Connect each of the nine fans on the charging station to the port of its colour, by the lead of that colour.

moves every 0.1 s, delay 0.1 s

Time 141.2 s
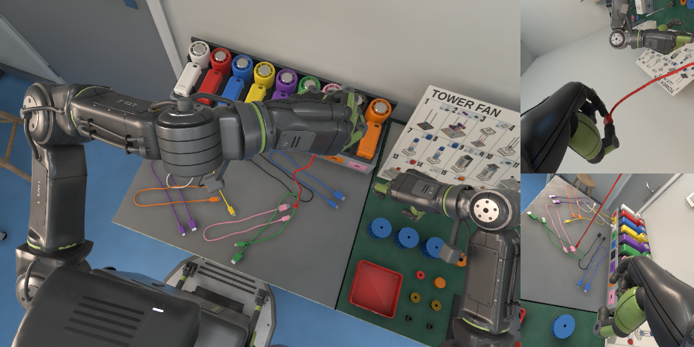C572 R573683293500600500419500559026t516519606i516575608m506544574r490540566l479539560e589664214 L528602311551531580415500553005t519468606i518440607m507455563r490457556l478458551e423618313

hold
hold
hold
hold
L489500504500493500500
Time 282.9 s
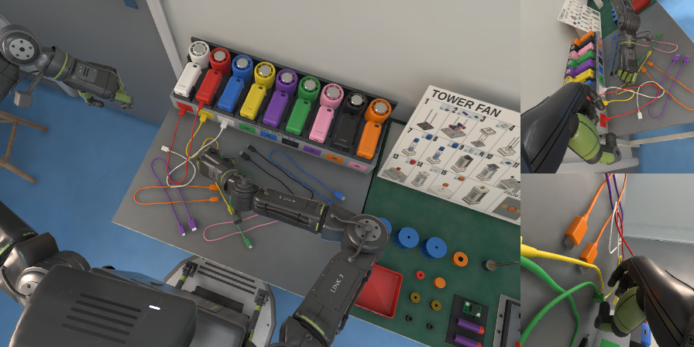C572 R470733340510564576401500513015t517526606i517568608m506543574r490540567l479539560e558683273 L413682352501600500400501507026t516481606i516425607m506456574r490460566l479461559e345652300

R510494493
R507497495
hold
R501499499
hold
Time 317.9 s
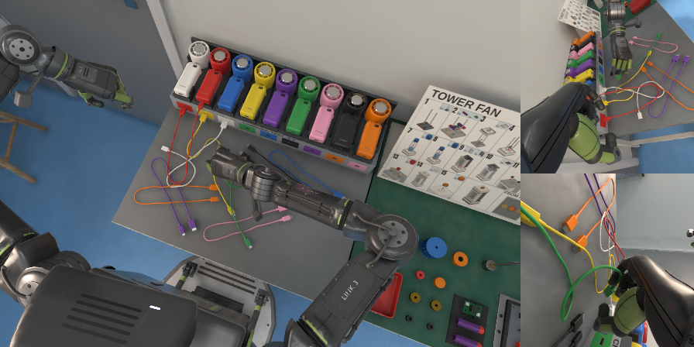C572 R477726337501572569400500501019t517523606i517571608m506543574r490540566l479539559e564666270 L413682352501600500400501507026t516481606i516425607m506456574r490460566l479461559e345652300

hold
hold
hold
hold
R502505496
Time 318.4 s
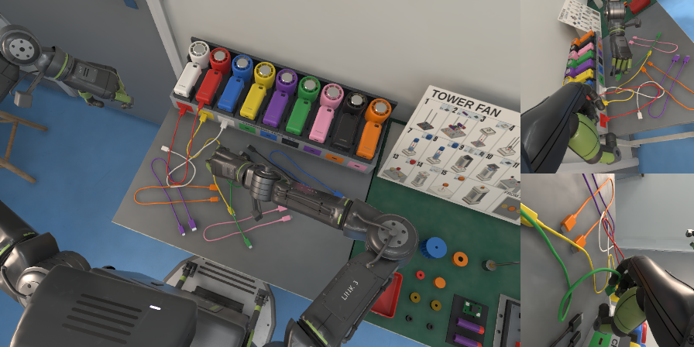C572 R477726337501572569400500501019t517523606i517571608m506543574r490540566l479539559e564666270 L413682352501600500400501507026t516481606i516425607m506456574r490460566l479461559e345652300

R504511493
R505513492
R504513493
R503513492
R503511492t499495500i499506499
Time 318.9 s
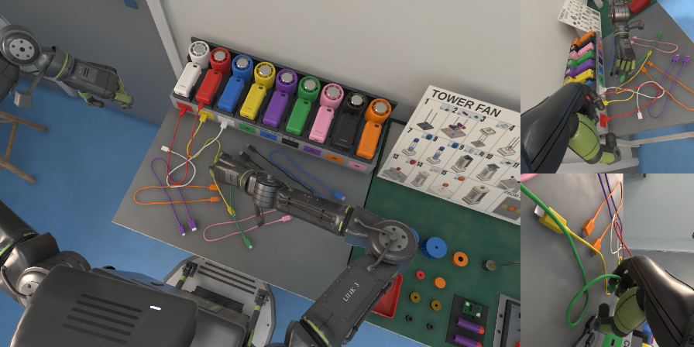C572 R479733333500572569400500501019t517523606i517571608m506543574r490540566l479539559e567673267 L413682352501600500400501507026t516481606i516425607m506456574r490460566l479461559e345652300

R503505495t498488507i498512507
hold
hold
Rt500497502
Rt500499501
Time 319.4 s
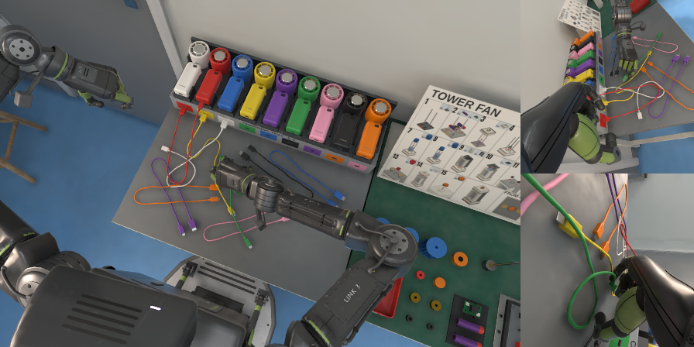C572 R480735332500572569400500501038t515511613i515583615m506543574r490540566l479539559e567675266 L413682352501600500400501507026t516481606i516425607m506456574r490460566l479461559e345652300

hold
R500498499
R500497499
R500496499
R501496499
R501497499
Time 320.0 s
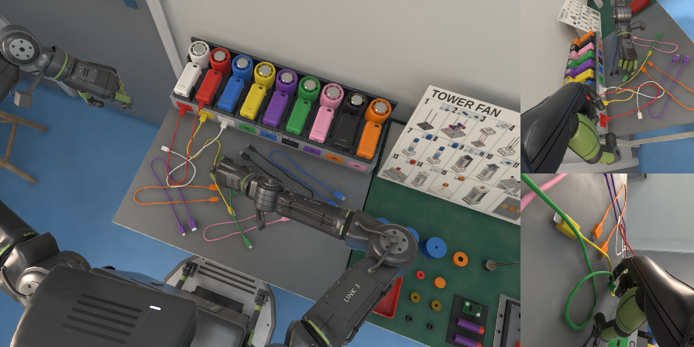C572 R479734332500572569400500501038t515511614i515583615m506543574r490540566l479539559e567674266 L413682352501600500400501507026t516481606i516425607m506456574r490460566l479461559e345652300

R501497499
R499493501
R497488502e497487505
R496486502
R497486503
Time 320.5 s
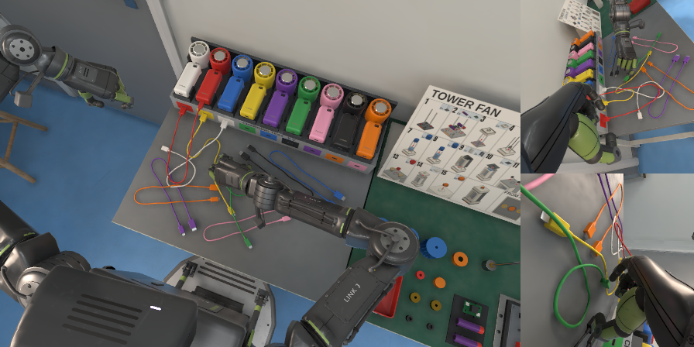C572 R479730333500572569400500501038t515511614i515583615m506543574r490540566l479539559e566669268 L413682352501600500400501507026t516481606i516425607m506456574r490460566l479461559e345652300

R497486503
R498488502
R499492500
R500497499
hold
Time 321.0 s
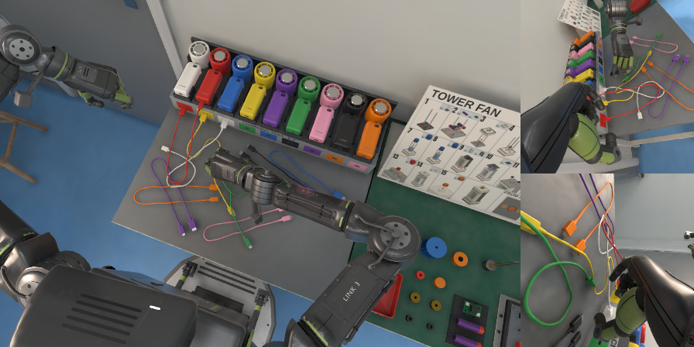C572 R477725334501572569400500501038t515511614i515583615m506543574r490540566l479539559e565665269 L413682352501600500400501507026t516481606i516425607m506456574r490460566l479461559e345652300

hold
R499500500501499500500t501505493i501495493
R497501501501498501500
R497501501501498502500t501505494i501496494
R497501500t500504498i500496498
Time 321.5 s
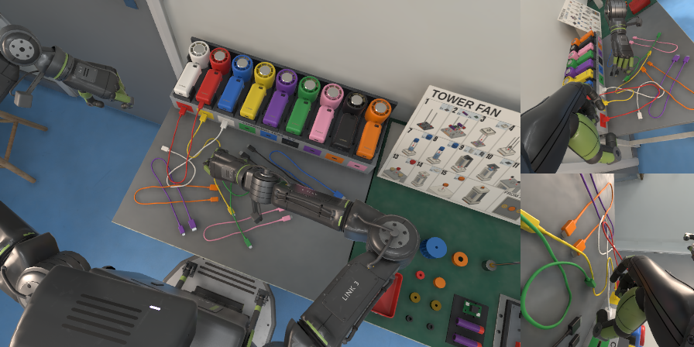C572 R476726335498571570400499498030t516516607i516578608m506543574r490540566l479539559e565666270 L413682352501600500400501507026t516481606i516425607m506456574r490460566l479461559e345652300

R497501500501499501500t500505499i500496499
R497502501501498502500t500505500i500495500
R497502501501498502500t501504500i501495500
R497501500i501495500
R496500500501498501500t501502500i501495500
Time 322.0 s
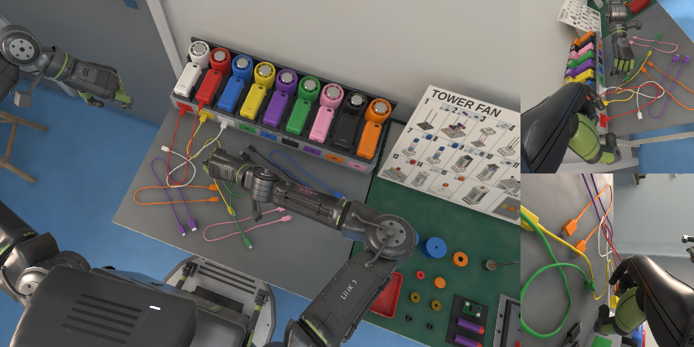C572 R474727336495570571400496496020t517522607i517571607m506543574r490540566l479539559e564668270 L413682352501600500400501507026t516481606i516425607m506456574r490460566l479461559e345652300

R496501501501498502500i500495501
R497502501501499502500t500503500i500496501
R497501501501499502500t500503500i500495500
R497501500501498501500t500504500i501495500
R497501500501498501500t501504500i501495500
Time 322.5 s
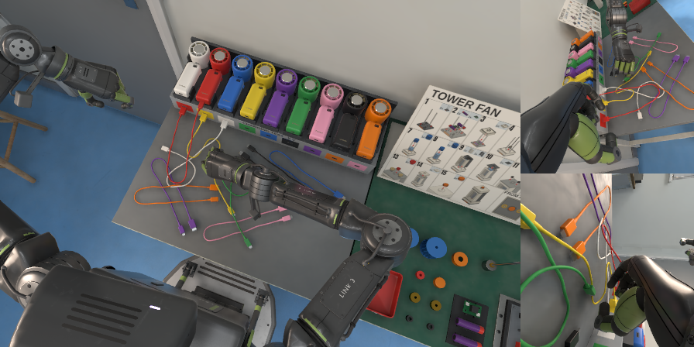C572 R472728337490569572400494493012t517526607i518563608m507543574r490540566l479539559e563670271 L413682352501600500400501507026t516481606i516425607m506456574r490460566l479461559e345652300

R497501501501498502500t501504500i501495500
R497501501t500503500i500495500
R497502501500499501500t500503500i500495500
R496502500501498502500t500504500i501495500
R497505500t500504500i501495500
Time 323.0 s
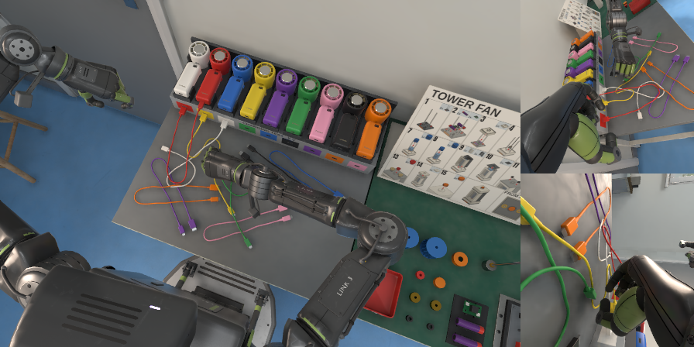C572 R469730338486568572401491489003t518532607i519556608m507543574r490540566l479539559e562671272 L413682352501600500400501507026t516481606i516425607m506456574r490460566l479461559e345652300

R499507500501499501500t500504500i501495500
R500506500t500504499i500497499
R500505499t500504499
R500503499t500504500
R502501499t500503500
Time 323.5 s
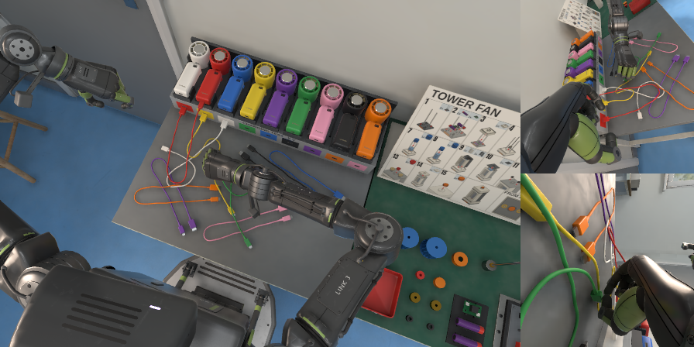C572 R469733338485567572401490488000t517538606i519551608m507543574r490540566l479539559e561674272 L413682352501600500400501507026t516481606i516425607m506456574r490460566l479461559e345652300

R504500499t500504500
R506500500t501504500i500499500
R508500500t501500500
R509500500t501501499i501496498m500500498r500500498l500500499
R508502500t501504497i501494496m500500497r500500497l501500497
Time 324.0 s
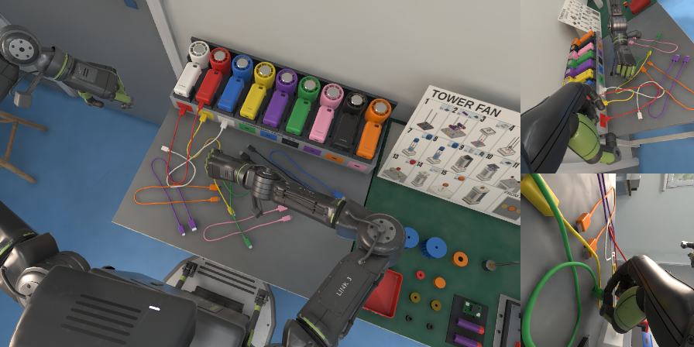C572 R472733339485567572401490488000t516540606i519552608m507543574r490540566l479539559e563673271 L413682352501600500400501507026t516481606i516425607m506456574r490460566l479461559e345652300

R506503500t502505497i502493496m500500497r500500497
R505504500t502503499i501496498m500500497r500500497l501501497
R504505499m500500497r500500497
R503502499t501504498i499496498m500500497r500500497l500500498
R503501499t501505498m500500497r500501497l500500498
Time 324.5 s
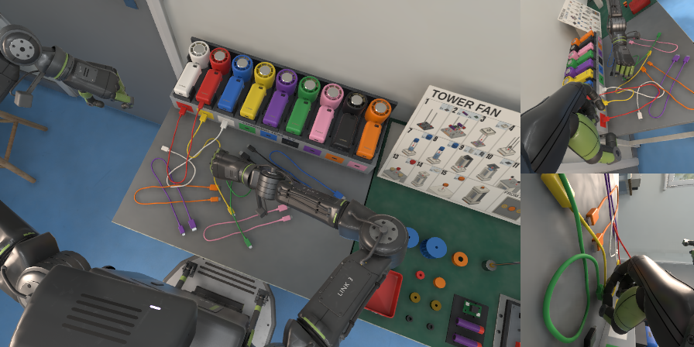C572 R474735339485567572401490488000t517540606i520551607m507544569r490540561l479540555e563673271 L413683352501600500400501507026t516481606i516425607m506456574r490460566l479461559e345652300

R503501499t501505497i501495497m500500497
R504501499t501506497m500500497r500501498l500501498
R505501499m500500497r500501498
R505500500m500501498l500501498
Rt501501500i500498500m500501498r499501498
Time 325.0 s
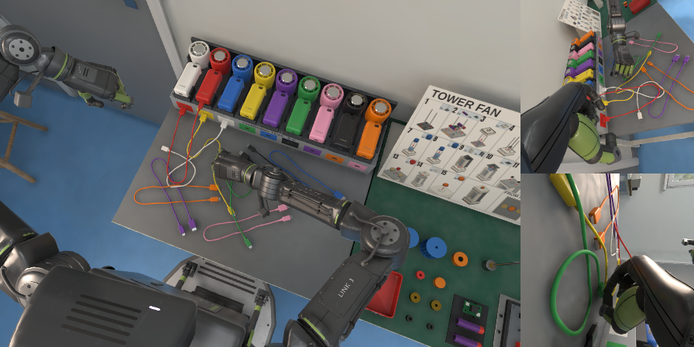C572 R475735339485567572401490488000t517540606i520551607m507544564r490541558l479541552e564672270 L413682352501600500400501507026t516481606i516425607m506456574r490460566l479461559e345652300

R501499499i500499500m500501500r499501499
R500496499t500497500i499504500m500500502r500500501l500500501
R501494499t500491500i499512500m500499507r500499504l501499505
R501490496500500497500t500487501i498516500m500498508r500498508l500499504
R502486494501500493500t500489502m499499508r500499507l500499503
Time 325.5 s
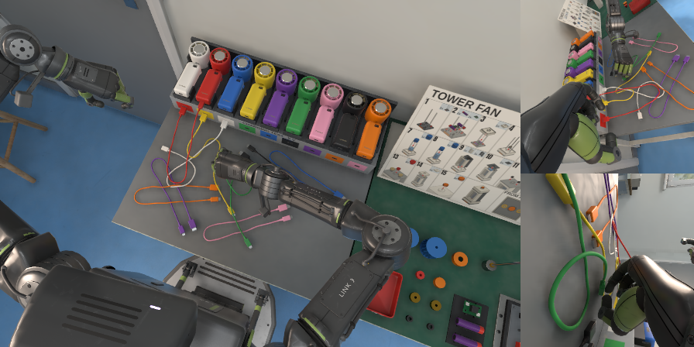C572 R476733339486568572401492489005t517532606i518562607m507543570r490541561l479540555e564669270 L413683352501600500400501507026t516481606i516425607m506456574r490460566l479461559e345652300

R502485493501500492500t500494500l501498503
R503487494501500493500m500501502r500500502
R502492496t500500499l500500502
R501497498500500499500
Rl500501501
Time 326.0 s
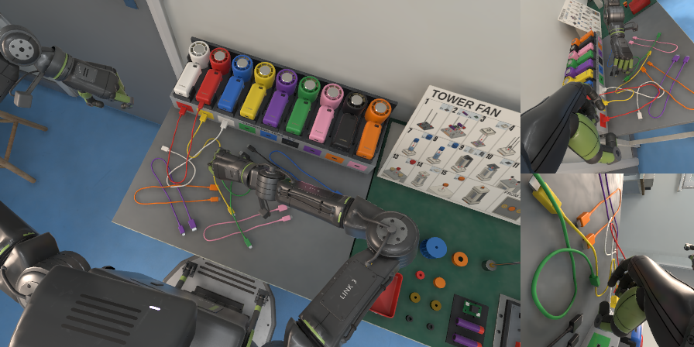C572 R477728337493568573401502489014t517526606i518568608m506544574r490540566l479539558e564662270 L413682352501600500400501507026t516481606i516425607m506456574r490460566l479461559e345652300

Rl500500501
Rt500505500i500495500
R498499499
R496500500501500502500i500495500
R495501500501500503500i501495500
R495501500501500503500t500501500i501495500
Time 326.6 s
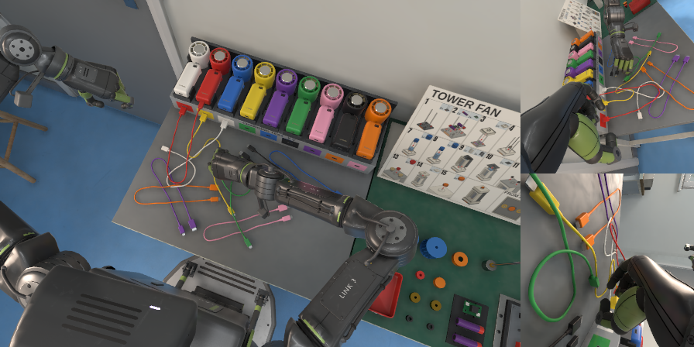C572 R476728337491567574401500488007t517531606i518563608m506544574r490540566l478539559e564664271 L413682352501600500400501507026t516481606i516425607m506456574r490460566l479461559e345652300

R495501500501499503500t500502500i501495500
R495501500t500503500i500495500
R495501500501500502500t500503500i500495500
R495501500501500503500t500503500i500495500
R496501500501500503500t500503500i501495500
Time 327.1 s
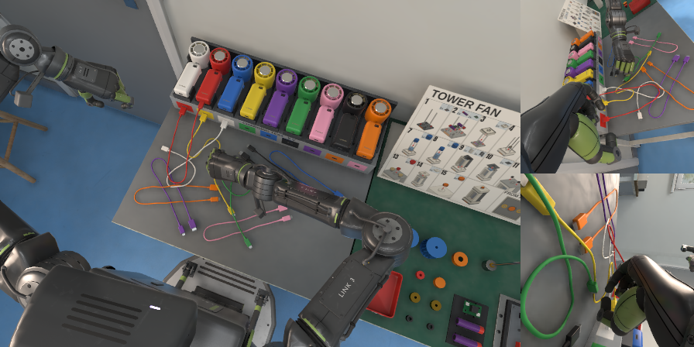C572 R472729338488566574401496488000t517535606i519555608m507544574r490540566l478539559e563670271 L413682352501600500400501507026t516481606i516425607m506456574r490460566l479461559e345652300

R495500500501500503500t500503500
R495501500t500503500
R495501500501500502500t500504500
R496503500501500502500t500505500
R498506499500500502500t500505499
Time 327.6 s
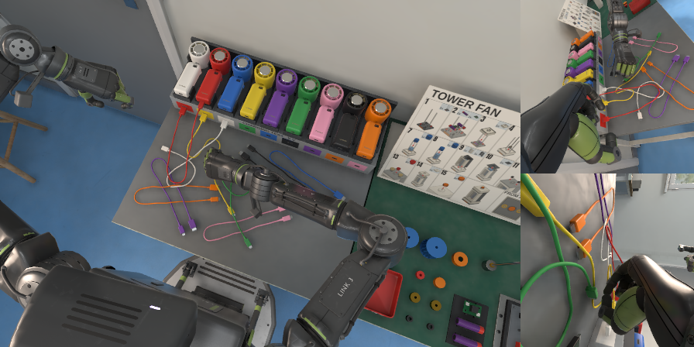C572 R469731338485564575401491488000t517539607i520551608m507544574r490540566l478539559e562675271 L413682352501600500400501507026t516481606i516425607m506456574r490460566l479461559e345652300

R499505499t500502498i500497498m500500499r500500499
R500504499m500500497r500500498l501501498
R500502499501499500500r500500497
R501501499t501502499m500500497r500500497l501500497
R504500499500500500500m500500497l500500498
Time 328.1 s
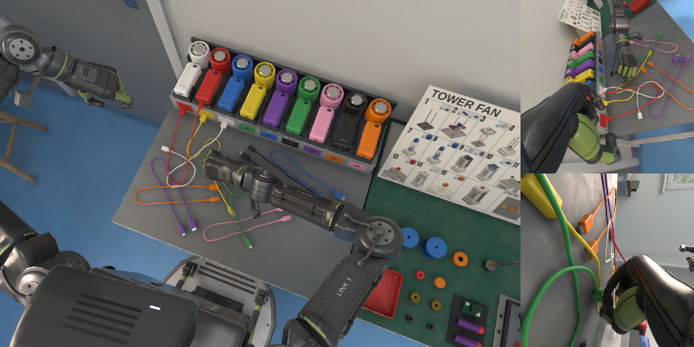C572 R469733339483564575401490487000t517540606i519551608m507544572r490540563l479540557e562677271 L413682352501600500400501507026t516481606i516425607m506456574r490460566l479461559e345652300

R506500499t502503499i501497498r500501498
R508500500t501503499i501496498m500500497r500501498l500501498
R509501500t501504498i501494497
R509503500t502506497i501492495m500500497r500501498l500501498
R507504500m500500497r500501497l500501498
